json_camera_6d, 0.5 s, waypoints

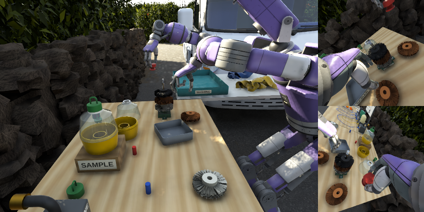R -39 -243 1137, 5 92 38, -56 34 -76, 37, tips 14 19 124, 22 71 125, 5 71 125, -10 43 56. L 120 -81 984, 5 92 38, 100 -3 -6, 57, tips 15 -11 124, 23 -83 126, 6 -83 125, -10 -40 66. Base. Camera 466, -5 -92 -38
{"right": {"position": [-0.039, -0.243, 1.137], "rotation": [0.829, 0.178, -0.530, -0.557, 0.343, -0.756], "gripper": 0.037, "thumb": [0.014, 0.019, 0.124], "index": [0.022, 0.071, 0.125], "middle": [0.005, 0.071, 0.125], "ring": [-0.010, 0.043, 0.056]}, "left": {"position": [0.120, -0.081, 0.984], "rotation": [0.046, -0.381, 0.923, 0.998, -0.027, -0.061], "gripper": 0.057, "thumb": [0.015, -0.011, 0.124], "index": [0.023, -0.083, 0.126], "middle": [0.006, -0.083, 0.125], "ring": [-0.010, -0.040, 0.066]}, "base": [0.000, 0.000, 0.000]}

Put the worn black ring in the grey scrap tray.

{"right": {"position": [-0.039, -0.244, 1.137], "rotation": [0.829, 0.179, -0.529, -0.557, 0.343, -0.756], "gripper": 0.022, "thumb": [0.019, 0.061, 0.107], "index": [0.020, 0.047, 0.117], "middle": [0.005, 0.049, 0.117], "ring": [-0.010, 0.043, 0.056]}, "left": {"position": [0.032, -0.181, 0.992], "rotation": [0.132, -0.388, 0.912, 0.990, 0.011, -0.138], "gripper": 0.057, "thumb": [0.015, -0.011, 0.124], "index": [0.023, -0.083, 0.126], "middle": [0.006, -0.083, 0.125], "ring": [-0.010, -0.040, 0.066]}, "base": [0.000, 0.000, 0.000]}
